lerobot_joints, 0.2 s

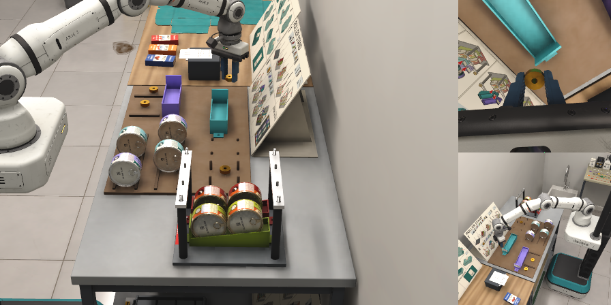R joints -40 66 49 0 65 -16, 622 471 110, 0 0 -100, -83 56 0, 27. Torso joints 610. Base. Camera 616 -1439 1044, 0 84 -54, 100 0 1
{"j1.pos": -40.0, "j2.pos": 66.3, "j3.pos": 48.7, "j4.pos": 0.1, "j5.pos": 64.9, "j6.pos": -15.7, "grip.pos": 25, "t1.pos": 609.9, "forward.pos": 0.0, "left.pos": 0.0, "turn_left.pos": 0.0}

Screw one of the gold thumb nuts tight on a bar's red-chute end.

{"j1.pos": -36.4, "j2.pos": 60.3, "j3.pos": 58.3, "j4.pos": 0.1, "j5.pos": 61.3, "j6.pos": -27.4, "grip.pos": 20, "t1.pos": 609.9, "forward.pos": 0.0, "left.pos": 0.0, "turn_left.pos": 0.0}
